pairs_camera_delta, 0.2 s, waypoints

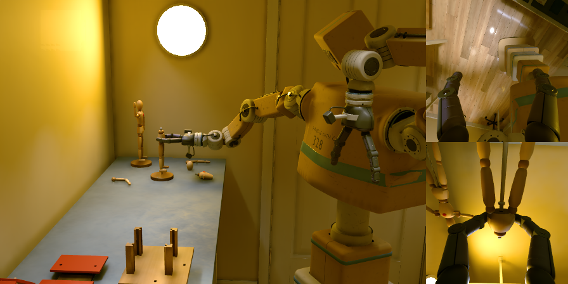R -224 -18 2078, -100 -5 5, -6 23 -97, 35, tips 0 -19 145, 0 32 145. L 325 60 1120, 0 97 24, -38 -22 90, 126, tips 0 75 146, 0 -74 147. Base. Camera 660, 1 -97 -24

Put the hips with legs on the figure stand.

R: position x=-1 y=+5 z=+2 rotation rx=+0.0 ry=+0.1 rz=+0.0 grip=-15 thumb thumb_x=+0 thumb_y=+30 thumb_z=-15 index index_x=+0 index_y=-46 index_z=-23 | L: position x=+0 y=+0 z=+0
